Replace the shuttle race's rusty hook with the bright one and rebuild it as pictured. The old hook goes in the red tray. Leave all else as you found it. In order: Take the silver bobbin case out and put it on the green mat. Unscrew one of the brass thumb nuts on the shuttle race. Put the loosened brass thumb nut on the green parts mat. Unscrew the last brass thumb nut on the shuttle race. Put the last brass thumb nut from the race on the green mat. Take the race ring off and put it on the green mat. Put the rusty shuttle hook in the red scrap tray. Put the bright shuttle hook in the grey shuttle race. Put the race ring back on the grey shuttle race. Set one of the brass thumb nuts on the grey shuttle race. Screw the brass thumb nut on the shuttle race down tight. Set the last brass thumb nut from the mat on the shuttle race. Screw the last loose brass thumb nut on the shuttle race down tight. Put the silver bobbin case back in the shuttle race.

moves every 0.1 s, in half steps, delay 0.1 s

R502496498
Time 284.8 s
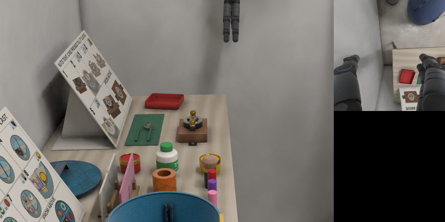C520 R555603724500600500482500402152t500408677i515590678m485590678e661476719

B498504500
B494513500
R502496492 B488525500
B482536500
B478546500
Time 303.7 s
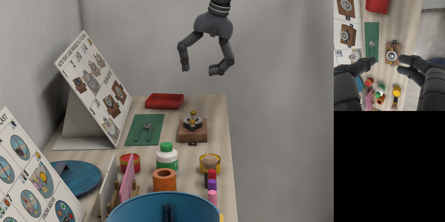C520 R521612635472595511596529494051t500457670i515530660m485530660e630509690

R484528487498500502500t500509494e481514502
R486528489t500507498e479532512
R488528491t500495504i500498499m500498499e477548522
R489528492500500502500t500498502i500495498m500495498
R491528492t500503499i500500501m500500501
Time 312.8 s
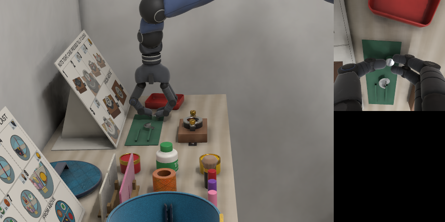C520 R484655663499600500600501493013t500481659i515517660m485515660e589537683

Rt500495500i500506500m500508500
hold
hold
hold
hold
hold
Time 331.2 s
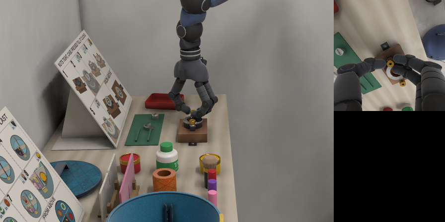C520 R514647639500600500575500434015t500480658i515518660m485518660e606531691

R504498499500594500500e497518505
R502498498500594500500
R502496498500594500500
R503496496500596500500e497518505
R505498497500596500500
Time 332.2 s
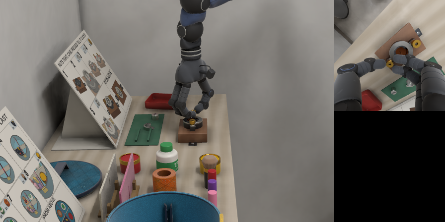C520 R515646639500600500420500440015t500480658i515518660m485518660e606540695

R501496494502594500500
R501496496502594500500t500505500i500495500m500495500e497514504
R501498496500594500500
R501496496500586500500i500495500m500495500e499514504
R500496498500552500500t500498500i500495500m500495500
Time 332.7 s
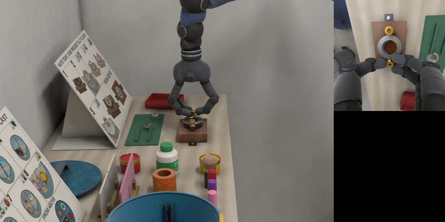C520 R515647639500600500403500525009t500483659i515515660m485515660e605542696

R500496498i500495500m500500499
R501498496500502500500i500495500
Rt500502499i500500499m500498499
Rt500505498i500499498m500496499
R502496498500490500500t500504499i500500499
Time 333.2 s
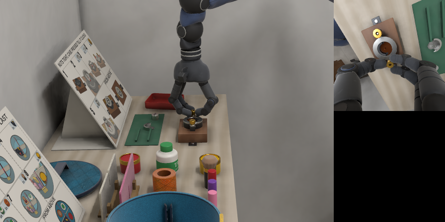C520 R515647639501600500412501547007t500482659i515510660m485513660e605543696

R502496498500456500500t500503499
R502496500500422500500t500503498i500498499m500496498e500492498
R502496500500406500500t500504498m500496498
R502496500500404500500i500497498m500496498e501488496
R500496500500404500500t500505497i500496498m500495498
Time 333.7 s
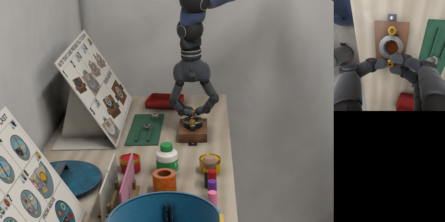C520 R515647639501600500400501500005t500484658i515510659m485511660e605542695

R500496500500404500500e501490496
R500496500500404500500t500506497m500495498
R500494500500406500500e499490496
R500496500500406500500
R498496498500404500500e501488496
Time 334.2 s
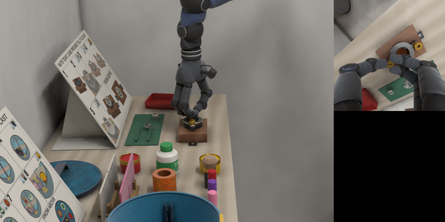C520 R515647640500600500438501422003t500484658i515510659m485511660e606538694

R498496498498404500500
R498496498500404500500e497488493
R498496498500404500500
R498496498500404500500e497488493
R499496496500406500500
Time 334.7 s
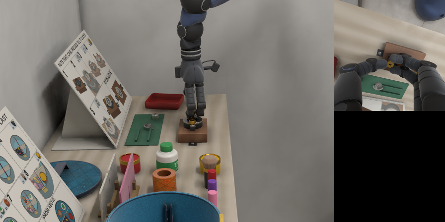C520 R515647640500600500523500403003t500484658i515510659m485511660e606534693

R499496496500406500500e499486494
R499496496500404500500
R499496494500404500500
R499496494500404500500e499486494
R501496494500404500500
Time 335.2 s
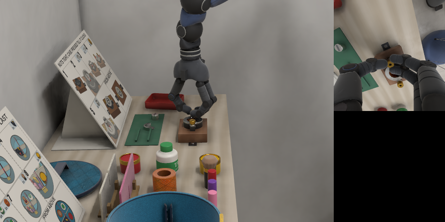C520 R514647640500600500590500457003t500485658i515510659m485511660e606531691

R501496494500404500500e500484492
R501496494500404500500
R501496494500404500500
R503496495500406500500e500484492
R503496495500406502500
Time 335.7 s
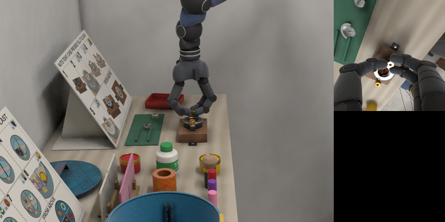C520 R514647639500600500590500544003t500485658i515510659m485511660e605526689

R503496495500404502500
R505496497500404500500i500496499m500494497e498484489
R505496497500404500500
R505496497500404500500e498482489
R505496497500406500500
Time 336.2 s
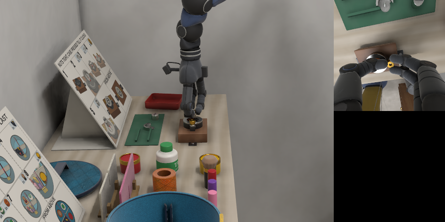C520 R515647638500600500522500598003t500485658i515510660m485511660e606520686

R505496497500406500500e499482487
R504496499500408500500t500504498m500495498
R502496498500442500500t500502499i500499499m500498499
Rt500499500i500501500m500501500e498514510
R502498498500500500500t500498500i500502500m500502500e500526518
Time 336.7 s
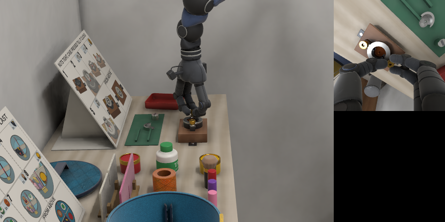C520 R515646638500600500447500585003t500484658i515510660m485511660e606515682

R502498498500510500500t500497500i500503500m500503500e500532520
R501496496500540500500t500496500i500504500m500504500e500554531
R500498498500574500500i500507500m500506500
R500498500500592500500t500499500i500507500m500505499
R498496498502594500500i500504500m500503500
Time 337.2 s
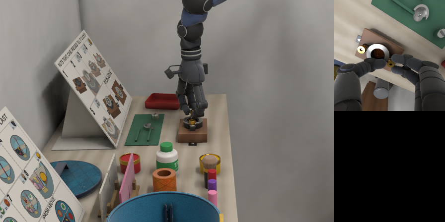C520 R515647639500600499473501596013t500480659i515515660m485516660e606525688

R499496496502594500500i500501500m500501500
R499498496500596500500m500499500e496520507
R500498498500596500500
R500498500500592500500
R500496500500590500500e497512504
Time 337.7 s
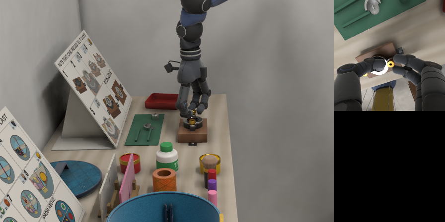C520 R515647638500600499558501581016t500480659i515519660m485518660e606530691

R502496500502592500500e498498498
R500496498502594500500
R500496498500594500500e497516505
R502498500500596500500
R502498500500596500500e497516505
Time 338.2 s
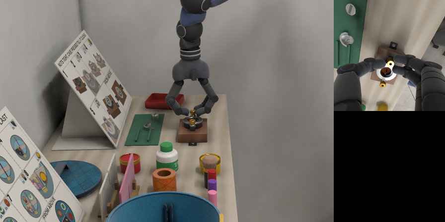C520 R514646639500600500600500508016t500480659i515519660m485518660e606532692

R502498498500594500500
R502496498502594500500
R502496498502594500500e497518505
R502498498500594500500
R502496498500596500500e499516506
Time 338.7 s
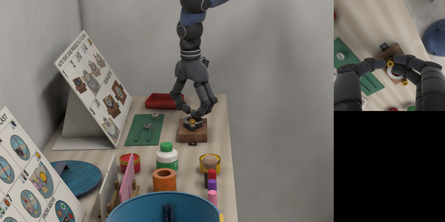C520 R514647639499600500569501428016t500480659i515519660m485518660e606536693

R504498499500596500500
R502496498500594500500e497514504
R504498499500594500500
R505496497500594500500
R503498496500594500500e497514504
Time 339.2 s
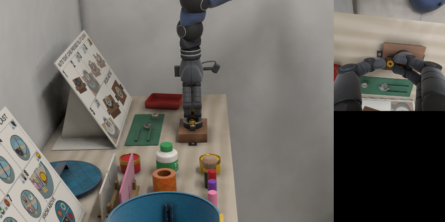C520 R515646640500600500487500401016t500480659i515519660m485518660e606540695

R501498496500596500500
R503496496500596500500
R503496496500594500500e497514504
R503496496500594500500e498496498
R503496496500592500500e501482494
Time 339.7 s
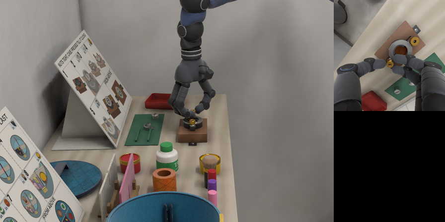C520 R515646639500600500415500448016t500480659i515519660m485518660e605543696

R503496496500592500500t500502500i500498500m500498500
R501496496500592500500t500505500i500495500m500495500e498508502
R501500496500594500500
R501498496500574500500t500504500i500495500m500495500
R500496498500536500500t500498500i500495500m500495500
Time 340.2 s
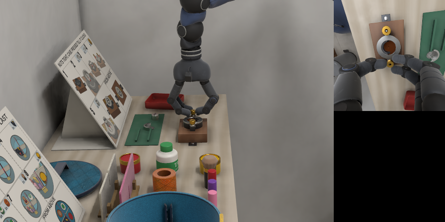C520 R515646639500600499405500532009t500483659i515515660m485514660e605542696

R500496498i500495500m500501500
Ri500495500m500501499
Rt500502499i500500499m500498499
R502496498502478500500t500505498i500499499m500496499e500494498
R502496498502440500500t500504498
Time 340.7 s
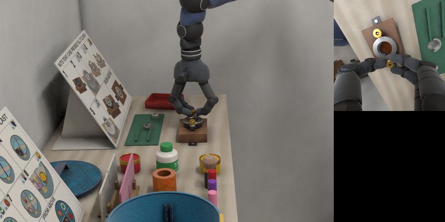C520 R515646639500600499412501547007t500482659i515510660m485513660e605543696

R502496498500414500500i500498499m500496499e501490496
R502496500500406500500t500504498i500497498
R502496500500404500500m500496498e499490496
R502496500500404500500t500505498i500497498
R500496500500404500500t500505497i500496498m500496497e499490496
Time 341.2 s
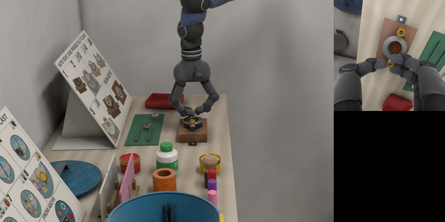C520 R515647639500600500403500475004t500484658i515510659m485511660e606540695

R500496500500404500500
R498496500500404500500t500506497m500495498e499490496
R498496500500404500500
R498494498500404500500e497488493
R498496498500406500500
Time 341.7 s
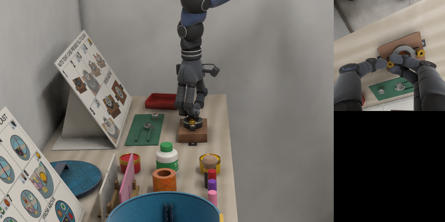C520 R515647640500600500459500409003t500484658i515509659m485511660e606536694

R498496498500406500500e497488493
R498496498500404500500
R498496498500404500500e498486491
R499496496500404500500
R499496496500404500500
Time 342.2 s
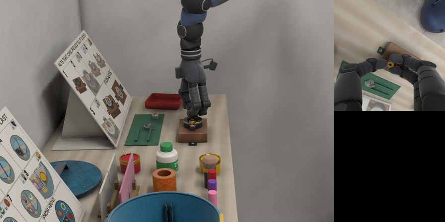C520 R515647640500600500546500411003t500484658i515509659m485511660e606532692

R499496496500404500500e495488493
R499496494500404500500
R499496494500406500500e498484491
R501496494500406500500
R501496494500404500500
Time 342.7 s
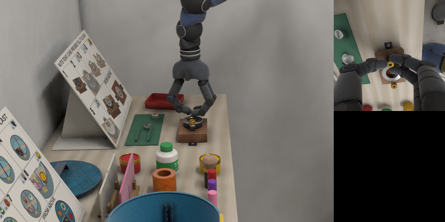C520 R514647639500600500598500480003t500485658i515509659m485511660e606528690

R501496494500404500500e500484492
R503496495500404502500
R503496495500404502500i500496499m500494497e500484492
R503496495500404500500
R503496495500406500500
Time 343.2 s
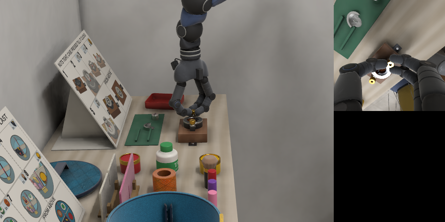C520 R514646639500600499576501565003t500485658i515510659m485511660e606523687

R503496496500406500500e500484490
R505496497500404500500
R505496497500404500500e499482487
R504496499500404500500
R504496499500402502500e499482487
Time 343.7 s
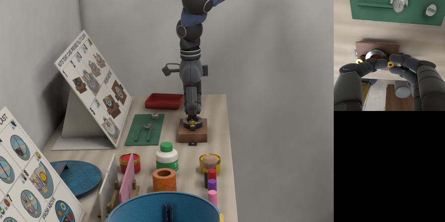C520 R515646638500600500497500600002t500485658i515509660m485511660e605517684

R504496499500420502500t500503499i500498499m500496498
R502496498500460500500t500501500i500499500m500499500e499506504
R502496498500492500500t500499500i500501500m500501500e498522512
R502498498500504500500t500497500i500503500m500503500e499528516
R502498498500524500500t500496499i500504499m500504499e499540524
